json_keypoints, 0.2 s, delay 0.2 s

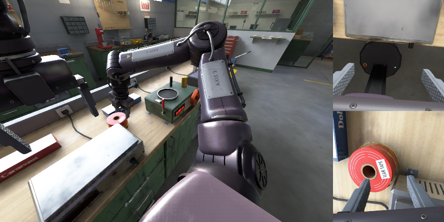R 571 -286 131, 25 6 -97, -95 -17 -26, 60. L 371 -66 348, 0 0 -100, 0 -100 0, 110. Camera 108 -70 516, 47 -61 -63, -79 -61 0
{"right": {"points": [540.4, -292.5, 246.6, 608.5, -279.0, 140.9, 532.9, -292.7, 120.4]}, "left": {"points": [370.9, -66.5, 468.3, 370.9, -131.3, 348.2, 370.8, -1.3, 348.5]}}

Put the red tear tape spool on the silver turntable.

{"right": {"points": [552.5, -291.8, 240.5, 621.3, -273.2, 136.2, 547.7, -293.7, 114.2]}, "left": {"points": [370.0, -66.4, 468.4, 370.0, -131.2, 348.3, 369.9, -1.2, 348.5]}}
